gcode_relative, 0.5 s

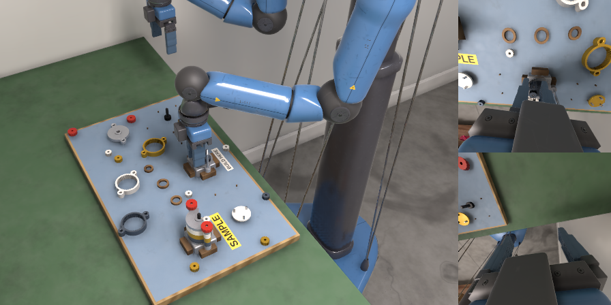R 288 -408 150, 0 0 -100, 0 -100 0, 94. L 392 4 79, 0 0 -100, -9 -100 0, 25. Base. Camera 779 864 1004, -35 -63 -70, -87 49 0

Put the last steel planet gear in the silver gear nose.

T2 G91 G1 X-10.6 Y15.2 Z67.0 A-0.1 B-0.2 C0.5 S27.7
